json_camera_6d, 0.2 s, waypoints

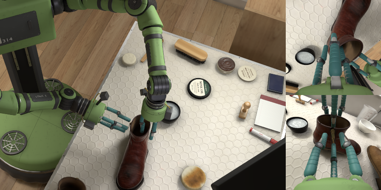R -66 110 1632, 90 42 9, 1 18 -98, 36. L 22 130 1625, -13 71 69, -66 46 -60, 37. Camera 2370, 6 -52 -85
{"right": {"position": [-0.066, 0.110, 1.632], "rotation": [0.426, -0.891, -0.156, 0.013, 0.179, -0.984], "gripper": 0.036}, "left": {"position": [0.022, 0.130, 1.625], "rotation": [0.739, 0.534, -0.410, -0.660, 0.456, -0.597], "gripper": 0.037}}

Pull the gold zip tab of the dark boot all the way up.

{"right": {"position": [-0.092, 0.097, 1.630], "rotation": [0.427, -0.891, -0.156, 0.013, 0.178, -0.984], "gripper": 0.036}, "left": {"position": [0.025, 0.113, 1.609], "rotation": [0.740, 0.536, -0.408, -0.659, 0.456, -0.598], "gripper": 0.037}}
